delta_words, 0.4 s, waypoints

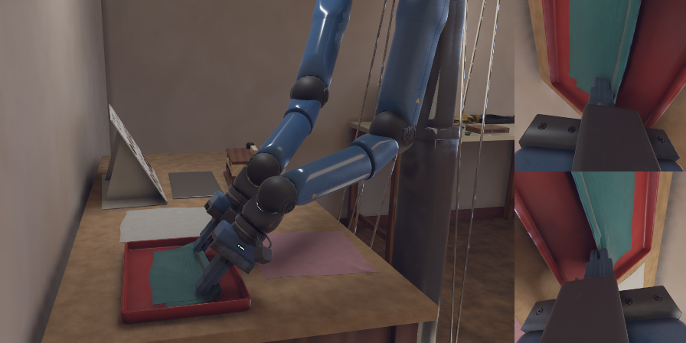R -123 431 1037, -63 76 -15, -74 -64 -18, 2. L -100 438 858, -63 76 -15, 74 65 17, 0. Base. Camera 460, 0 24 97, 100 -1 0

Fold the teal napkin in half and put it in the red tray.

R right 0 close 2 L right 8 down 3 near 1 tipaway 0 open 1 B500500500
